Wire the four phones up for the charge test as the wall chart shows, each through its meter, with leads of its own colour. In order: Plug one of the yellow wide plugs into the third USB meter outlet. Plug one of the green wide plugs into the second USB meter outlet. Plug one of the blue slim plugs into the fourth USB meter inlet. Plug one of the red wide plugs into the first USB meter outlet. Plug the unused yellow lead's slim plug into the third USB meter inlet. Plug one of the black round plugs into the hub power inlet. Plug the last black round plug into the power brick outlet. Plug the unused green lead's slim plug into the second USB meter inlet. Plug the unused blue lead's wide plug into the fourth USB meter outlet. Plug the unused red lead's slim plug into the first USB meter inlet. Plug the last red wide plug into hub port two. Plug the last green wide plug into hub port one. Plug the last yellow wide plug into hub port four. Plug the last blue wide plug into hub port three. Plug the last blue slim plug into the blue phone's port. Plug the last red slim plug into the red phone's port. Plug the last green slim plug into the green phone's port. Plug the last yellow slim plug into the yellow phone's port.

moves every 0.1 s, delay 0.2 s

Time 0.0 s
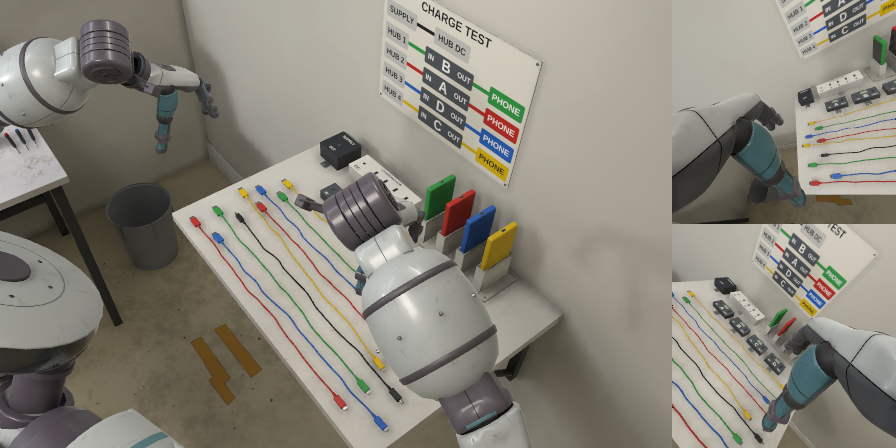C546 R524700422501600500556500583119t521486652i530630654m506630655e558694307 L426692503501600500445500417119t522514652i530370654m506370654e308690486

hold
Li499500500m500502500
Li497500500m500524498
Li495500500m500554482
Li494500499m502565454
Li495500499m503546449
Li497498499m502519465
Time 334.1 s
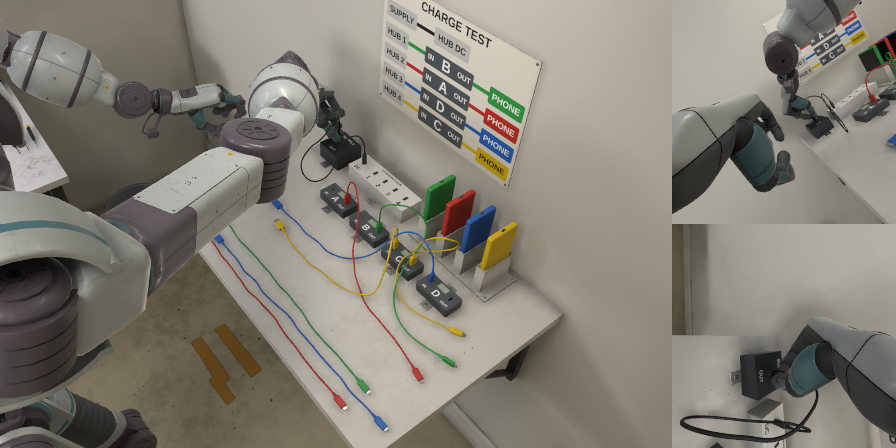C546 R505748568550583477520515597000t527545653i524571655m509554583e468666446 L437736565553582522424558470009t524463633i527420636m509446593e295645528

R500501498
R499501500
R498501501
R499502502
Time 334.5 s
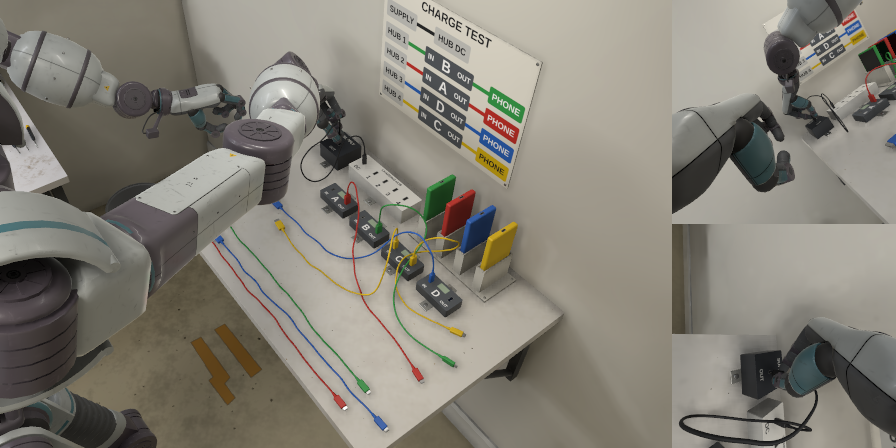C546 R505748568550583477520514597000t528545653i524571655m509554583e469666445 L437736565553582522424558470009t524463633i527420636m509446593e295645528

R501503501
R501503500
R501503499
hold
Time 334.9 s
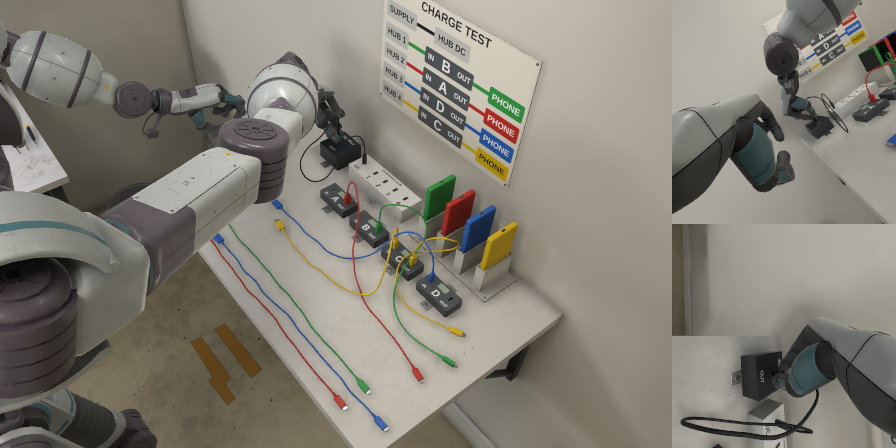C546 R505748568550583477520515597000t527545653i524571655m509554583e468666446 L437736565553582522424558470009t524463633i527420636m509446593e295645528

hold
hold
hold
R500502499500498500500t495506498i501494498m500500509
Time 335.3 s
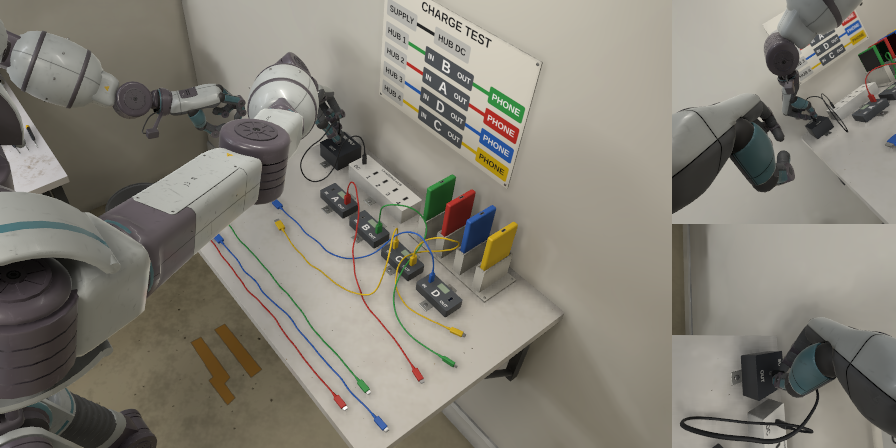C546 R505748568550583477520514597000t527545653i524571655m509554583e468666446 L437736565553582522424558470009t524463633i527420636m509446593e295645528

R500503498500497501500t495512496i502488496m500500506
R500504498500496501500t497518494i503482494m500501500
R500504498500497500500t500518494m500500496
R500505498t501517494m500500496
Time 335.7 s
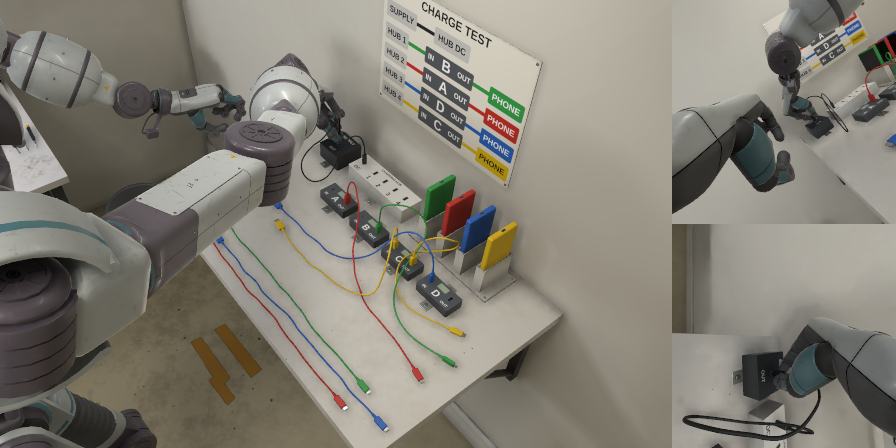C546 R505749568551584479517514597000t524545653i524572655m509554589e470667445 L437736565553582522424558470009t524463633i527420636m509446593e295645528

Rm500500496e500507498
R501506499
R501506498t502516494m500500496
R501505498
